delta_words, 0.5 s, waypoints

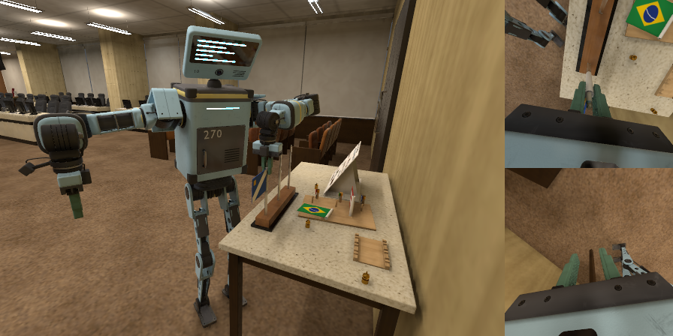R -487 330 604, 0 100 0, -59 0 81, 38. L 67 313 939, 2 100 5, 90 0 -43, 14. Base. Camera 568, 1 31 95, 100 -2 0

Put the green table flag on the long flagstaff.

R near 1 L down 3 open 22
